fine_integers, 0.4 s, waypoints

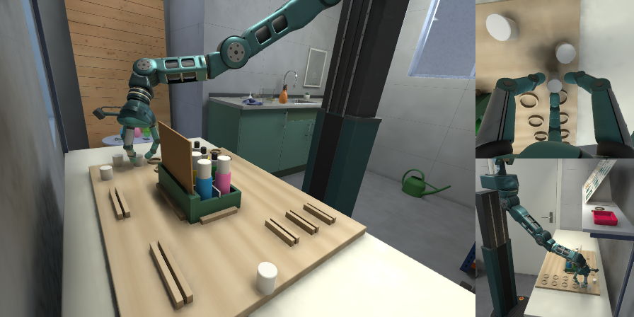R 642 53 912, 7 -2 -100, -28 -96 0, 37, tips 0 -27 152, 23 14 153, -23 14 153. Base. Camera 536 728 1158, -27 -89 -35, -96 27 8
64250,5270,91216,30963,-4347,1085,3747,0,-2695,15239,2346,1354,15271,-2344,1353,15271,0,0,0

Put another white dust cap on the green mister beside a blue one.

64297,5266,91115,31023,-4377,1129,2742,0,-2195,15239,1846,1054,15271,-1844,1053,15271,0,0,0
